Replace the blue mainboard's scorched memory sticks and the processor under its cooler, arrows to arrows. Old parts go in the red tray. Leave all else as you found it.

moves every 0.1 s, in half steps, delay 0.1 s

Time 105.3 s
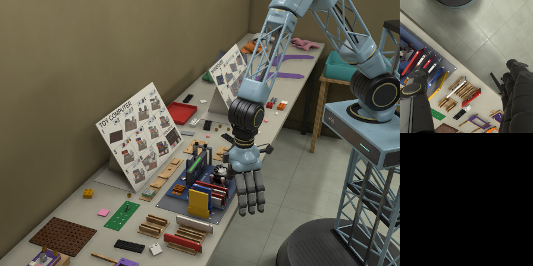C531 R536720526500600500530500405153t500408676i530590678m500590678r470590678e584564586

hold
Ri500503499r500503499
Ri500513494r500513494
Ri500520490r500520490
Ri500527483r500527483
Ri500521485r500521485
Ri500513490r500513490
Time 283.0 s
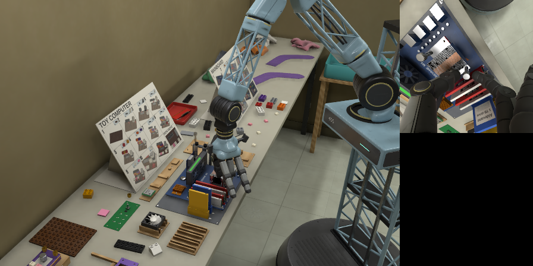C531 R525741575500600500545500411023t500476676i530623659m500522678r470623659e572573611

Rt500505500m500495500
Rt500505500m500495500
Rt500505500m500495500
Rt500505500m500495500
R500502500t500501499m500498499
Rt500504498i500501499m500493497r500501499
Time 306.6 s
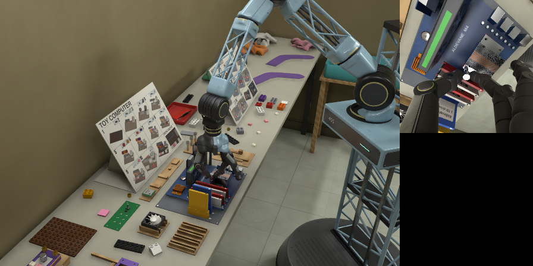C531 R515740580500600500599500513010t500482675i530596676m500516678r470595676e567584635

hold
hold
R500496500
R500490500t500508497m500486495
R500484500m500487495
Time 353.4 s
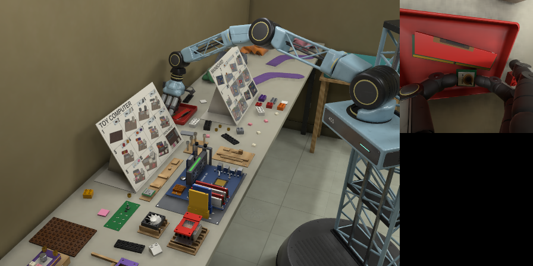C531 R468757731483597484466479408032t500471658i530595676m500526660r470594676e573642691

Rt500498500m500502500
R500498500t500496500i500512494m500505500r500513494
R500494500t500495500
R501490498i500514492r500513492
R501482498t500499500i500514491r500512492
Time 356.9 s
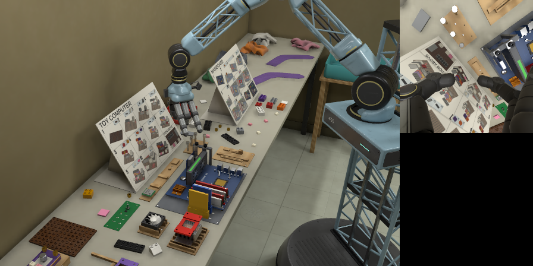C531 R482719637499600497548498412042t500467658i530624658m500531660r470623659e576583651

R470504390502476501500
R470504390502476501500
R469506391502476501500
R469506391502476501500
R469504391502476501500
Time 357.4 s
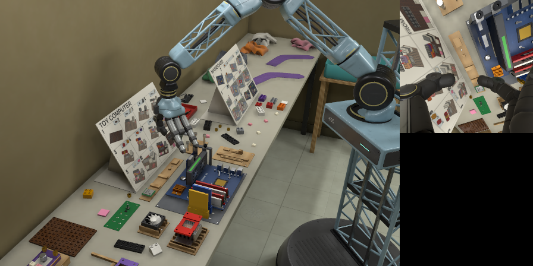C531 R472720604500600498567499426042t500467658i530624658m500531660r470623659e563589635

R469508391502478501500
R466520396500478500500
R465538403499478502500
R464564425498480506500
R466584449495484506500
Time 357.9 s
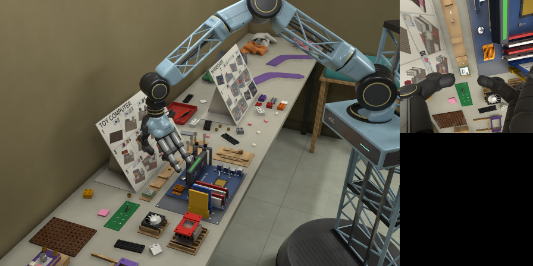C531 R463727577500600499582500442042t500467658i530624658m500531660r470623659e552601621

R469590474494488508500
R474584491494494508500
R488560499
R496534502498500503500
R499512504
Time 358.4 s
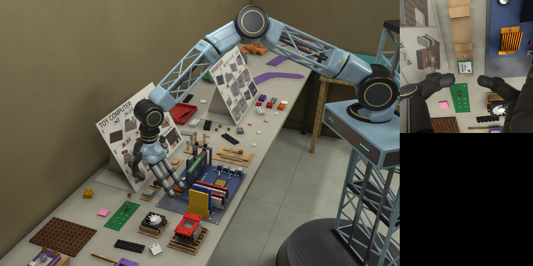C531 R457746571496600496586501448042t500467658i530624658m500531660r470623659e545614620

R500502503
hold
hold
R502510494496498495500
R503522490494498491500
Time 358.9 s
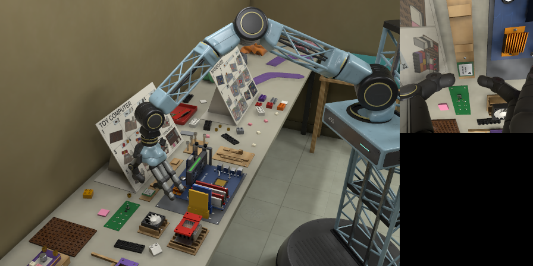C531 R457748571495600495586501448042t500467658i530624658m500531660r470623659e545614620

R502530494
R502524497
R503516500
R500512500
hold
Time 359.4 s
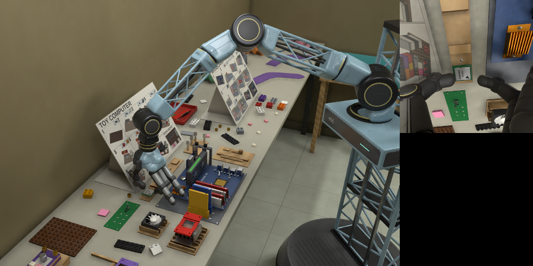C531 R457754570499600492586497449042t500467658i530624658m500531660r470623659e543621621

hold
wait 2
R500500500
R500504500
R500506500
R500506500
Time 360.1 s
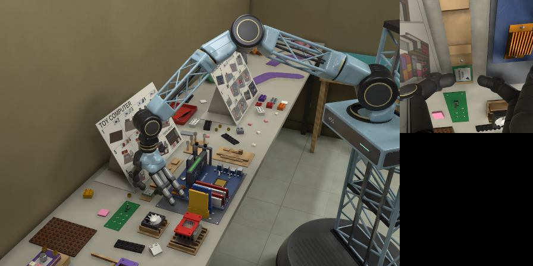C531 R457755570499600492586497449041t500467658i530624658m500531660r470623659e542621620

R500504500
R502504501
R503502500
R506500499
R508498496e500502507
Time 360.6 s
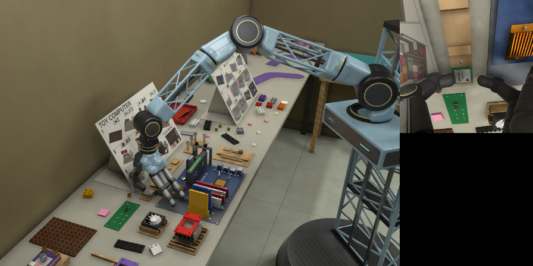C531 R458756570499600492586497449041t500467658i530624658m500531660r470623659e542621620

R508498496e502498507
R507500498
hold
hold
hold
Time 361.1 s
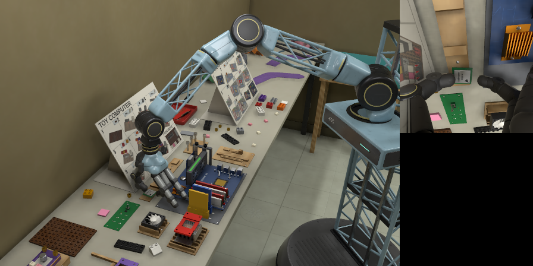C531 R459756569499600492586497449041t500467658i530624658m500531660r470623659e543621621

R500498500
R496498502
R495498504
R495500504
R495500504
R496502502
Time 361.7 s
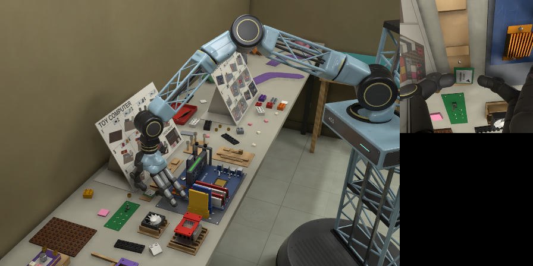C531 R458756570499600492586497449041t500467658i530624658m500531660r470623659e542622621

R500506500
R501506498
R501504498
R500502500
hold
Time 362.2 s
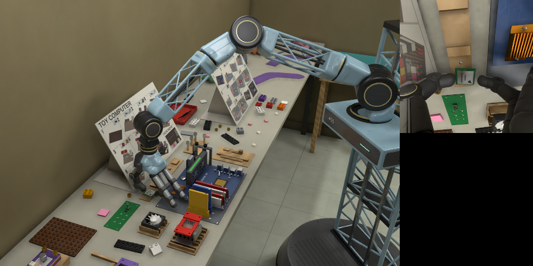C531 R458757570499600492586497449041t500467658i530624658m500531660r470623659e542622621

hold
Rt500502500m500498500
Rt500506500m500495500
Rm500494500
Rm500495500
Rt500498500m500495500
Rt500498499m500498499
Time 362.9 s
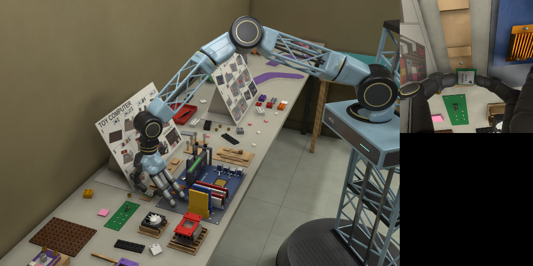C531 R457757570499600492586497449032t500471659i530624658m500526661r470623659e542623621

Rt500501498m500497498r500501499
Rt500504498i500496503m500495497r500497502
Rt500505499i500492507m500494498r500493506
R500498500m500495498r500492506
Rt500504499i500492506
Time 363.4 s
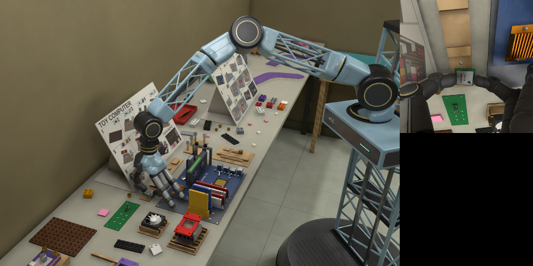C531 R458757570499600492586497449031t500470658i530619662m500523660r470616664e542623621

Rr500498502
Rm500495498r500495503
R502498501i500495504
R502494501i500494504
R500488500i500496503r500496502
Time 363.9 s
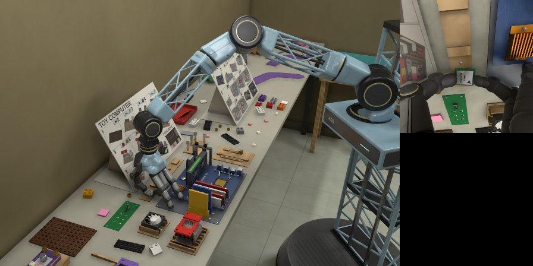C531 R458756570499600492586497449030t500470658i530613667m500523660r470609669e542622621

R500482500500500500500i500499501r500496502
R500476500i500499501r500496502
R500472500i500501499
R500472500
R500478500
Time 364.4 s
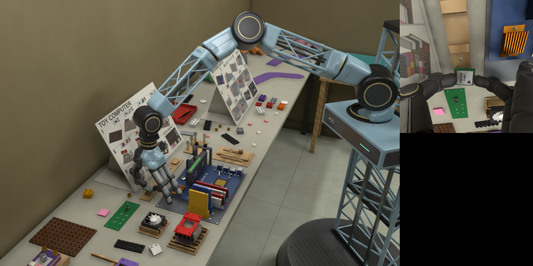C531 R458750570499600492586497449030t500470658i530608670m500523660r470604672e544618622

R499486502
hold
hold
hold
R510482503
R525462506500498500500
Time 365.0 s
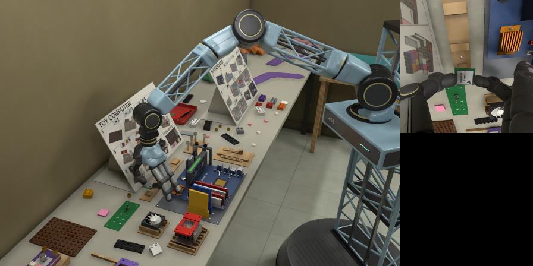C531 R458748570500600492586497449030t500470658i530607671m500523660r470604672e545616622

R540436510
R550424513501496498500
R559420515
R568426516501496498500
R578440519504494498500
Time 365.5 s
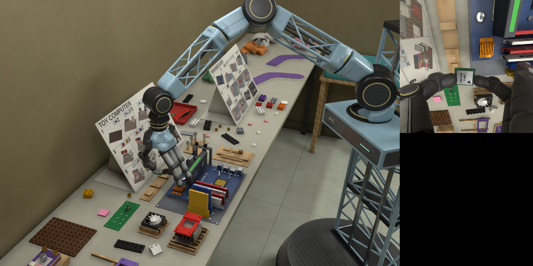C531 R471730573499600493587497451030t500470658i530607671m500523660r470604672e556596628

R589456522504494498500
R596474522502494497500
R598490526502494497500
R598508526502494497500
R596520522502494497500
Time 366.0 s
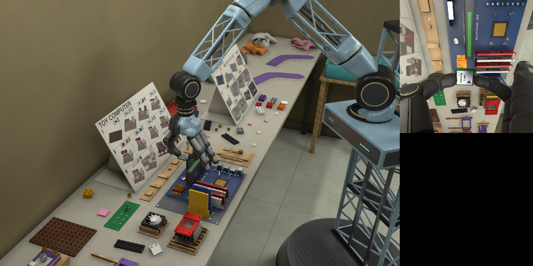C531 R493722579500600496589499455030t500470658i530607671m500523660r470604672e569581631

R589538522501494498500
R580554520501494498500
R571570519502496497500e491510498
R562578514503496500500e479518492
R552574511503496500500e474520485
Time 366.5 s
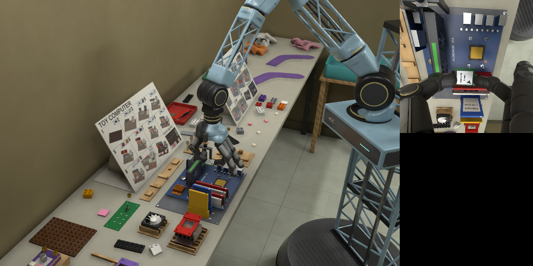C531 R517736585501600498592499460030t500470658i530607671m500523660r470604672e572577631

R543564510e476520482
R525546506e481518486
R510528503e484514491
R502512501e492506494
R500504500
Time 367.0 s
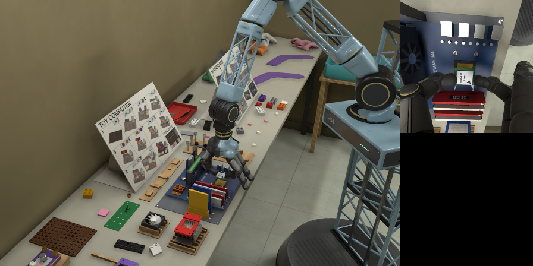C531 R525750587501600499592499462030t500470658i530607671m500523660r470604672e567581627

hold
hold
R498510499500498500500
R498522499
R498526499
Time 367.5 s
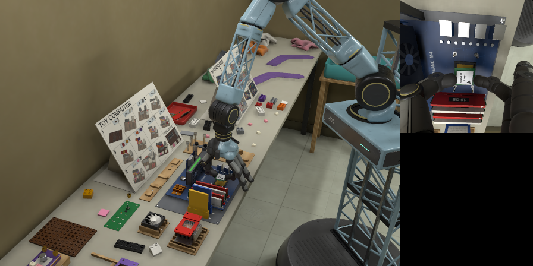C531 R524752587501600499593499462030t500470658i530607671m500523660r470604672e566583627

R500520500
R500510500
hold
hold
Rt500504498i500506496m500496499
hold
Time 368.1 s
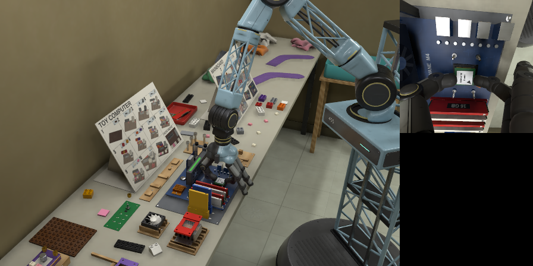C531 R524755587501600499593499462030t500470658i530607671m500523660r470604672e564585626

R502502501
R502504501498500499500
R502506501
R502506501
hold
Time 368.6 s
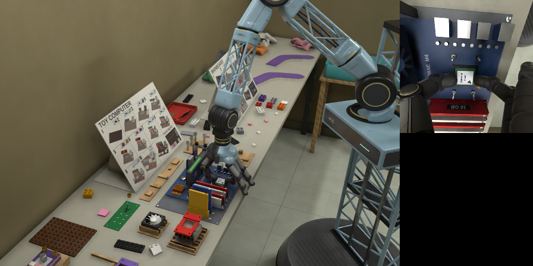C531 R524756587501600498593498462030t500471658i530613667m500524660r470604672e564585627

hold
hold
R500500500t500502499m500497499
Rt500499500m500499500
Rm500501500
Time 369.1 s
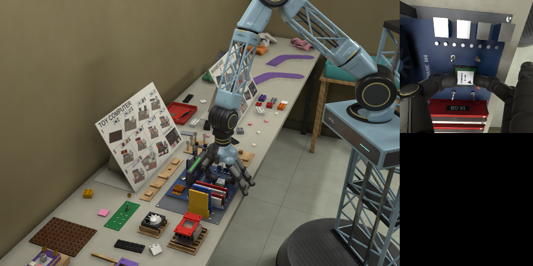C531 R525756587501600498593498462029t500471658i530613667m500523660r470604672e564586627

Rt500499500
Rt500498500m500502500
R500496500t500498500m500502500
R500482500t500494501m500506500r500501499
R500468500t500491502i500506495m500508500r500511493
R500462500t500493500i500507495r500516490
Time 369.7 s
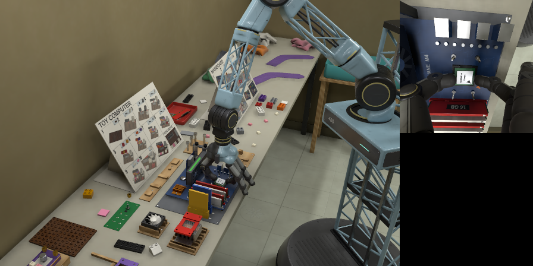C531 R525754587501600498593498462038t500467658i530613667m500528660r470604671e566583628

R500466500t500498500i500505496r500515489
R500480500t500502499i500505496r500510492
Ri500507494
Rr500504497
hold
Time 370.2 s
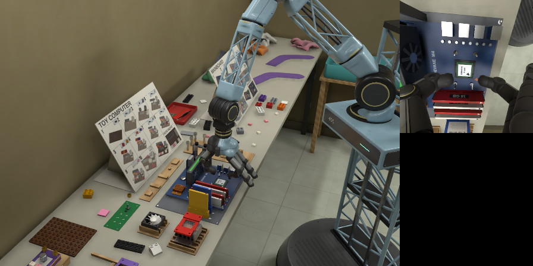C531 R525748587501600498593498462045t500464658i530622660m500533660r470623658e569580629

R500498497t500498501i500502498m500503501
R493488480t500497502m500503502
R485474461
R476458439i500502498
R468446426502500501500
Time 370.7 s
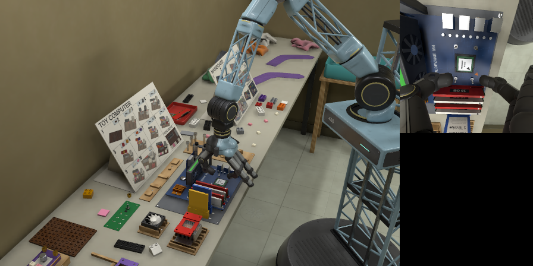C531 R522744581501600498593498462050t500462659i530622659m500536662r470625657e569579626

R466442419i500503497
R464442415
R464444415
R463450412
R463470407502500501500
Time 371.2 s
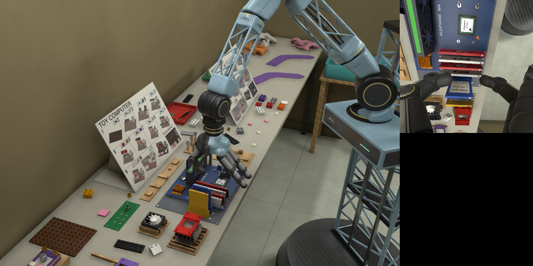C531 R514730561501600499593499462051t500462660i530622659m500536662r470625657e569577618

R461492403
R459510401
R460520404
R460526404
R461528403500502503500
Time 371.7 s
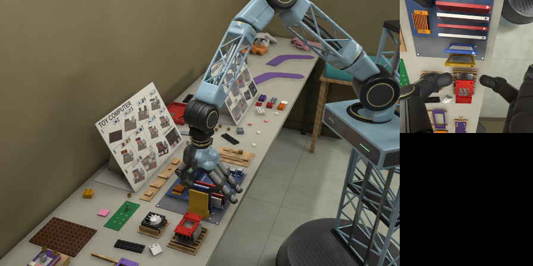C531 R503728535501600500593499462051t500462660i530622659m500536662r470625657e561585603

R465524411
R471520426
R483520457
R492518487
R499510502
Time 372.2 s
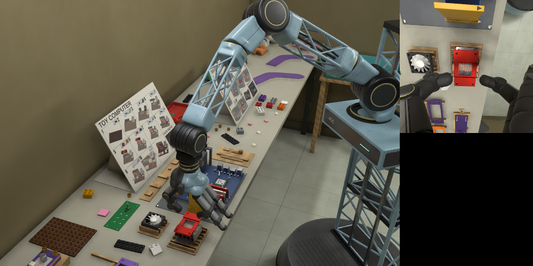C531 R495735514501600500592500461051t500462660i530622659m500536662r470625657e553598587

hold
hold
hold
R502512501
R500526500500498500500
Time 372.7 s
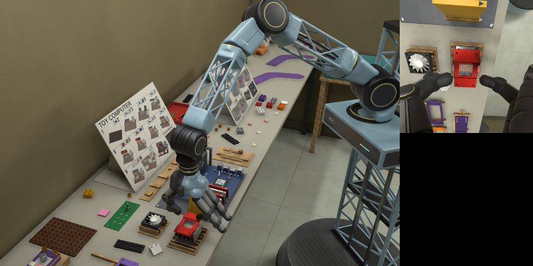C531 R495736514500600500592500461051t500462660i530622659m500536662r470625657e553599587

R500534500
R500530500
R503522500
R501516498
R500510500
